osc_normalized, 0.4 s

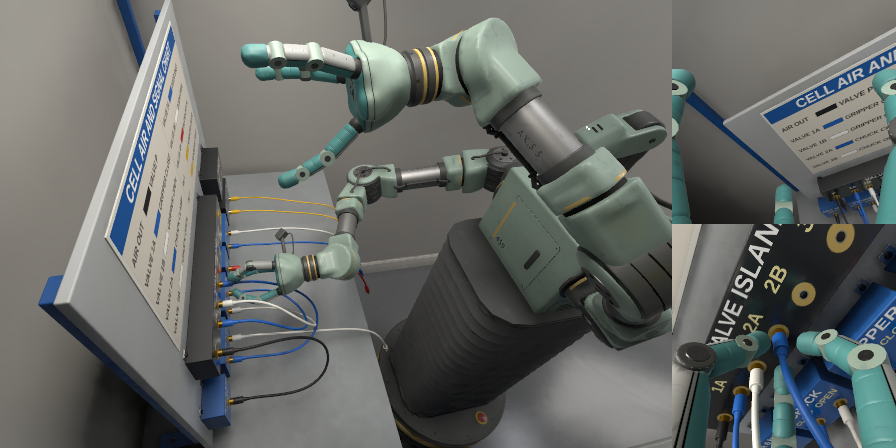R 751 -54 1059, 99 -1 -12, -12 0 -99, 25, tips 0 -21 147, 18 11 147, -18 10 146. L 655 41 1535, 98 0 -17, 0 -100 0, 142, tips 0 82 147, 71 -41 147, -71 -41 147. Base. Camera 675 392 1732, -20 -64 -74, -97 21 8

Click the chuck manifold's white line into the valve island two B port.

[-0.018, -0.001, 0.029, 0.000, 0.000, 0.000, 0.64, 0.000, -0.009, -0.002, 0.006, 0.002, -0.002, -0.011, 0.002, -0.001, -0.002, 0.000, 0.001, 0.000, 0.000, 0.000, -1.00, 0.000, 0.000, 0.000, 0.000, 0.000, 0.000, 0.000, 0.000, 0.000, -0.002, 0.000, -0.001]
